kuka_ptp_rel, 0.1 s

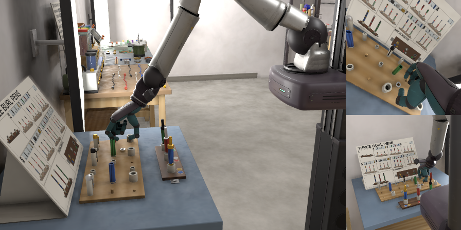R joints 8 60 -1 91 120 14 -128, 638 -32 46, -1 7 -100, 100 8 0, 17, tips 17 24 107, 17 69 108, 7 44 74, -10 40 66, -21 39 60. Torso joints 818. Base. Camera 542 1093 514, -6 -95 -32, -100 7 -1

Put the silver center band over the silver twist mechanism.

PTP_REL {A1 -0.06, A2 0.17, A3 -0.17, A4 -0.06, A5 0.04, A6 0.18, A7 0.02}
GRIP(16.8)
